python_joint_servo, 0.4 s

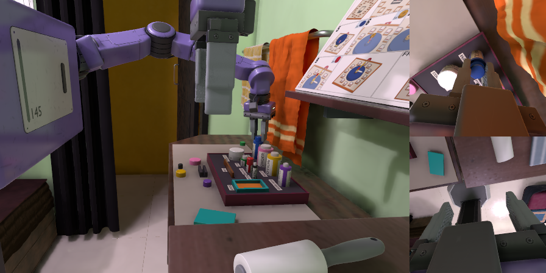R joints 151 46 54 119 -19 -101 89, 385 -170 298, 1 0 -100, 0 -100 0, 94. L joints 113 34 44 65 90 78 -132, 646 339 118, 13 14 -98, 74 -67 1, 25. Torso joints 683. Base. Camera 330 -499 333, 14 96 -25, 99 -14 4
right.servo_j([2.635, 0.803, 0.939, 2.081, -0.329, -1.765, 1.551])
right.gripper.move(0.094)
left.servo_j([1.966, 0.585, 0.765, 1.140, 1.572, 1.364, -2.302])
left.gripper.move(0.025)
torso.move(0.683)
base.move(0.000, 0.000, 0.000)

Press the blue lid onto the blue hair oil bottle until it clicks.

right.servo_j([2.640, 0.804, 0.939, 2.080, -0.323, -1.770, 1.552])
left.servo_j([1.992, 0.590, 0.761, 1.158, 1.571, 1.389, -2.309])
left.gripper.move(0.000)
torso.move(0.682)
